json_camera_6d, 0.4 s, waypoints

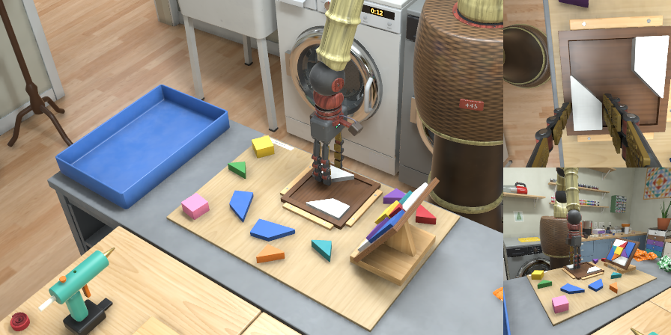R 203 4 1752, 10 76 64, -63 55 -55, 56. Camera 1194, -10 -76 -64
{"arm": {"position": [0.203, 0.004, 1.752], "rotation": [0.769, 0.350, -0.535, -0.631, 0.549, -0.547], "gripper": 0.056}}

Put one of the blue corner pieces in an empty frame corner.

{"arm": {"position": [0.195, -0.011, 1.731], "rotation": [0.774, 0.345, -0.531, -0.625, 0.554, -0.551], "gripper": 0.063}}
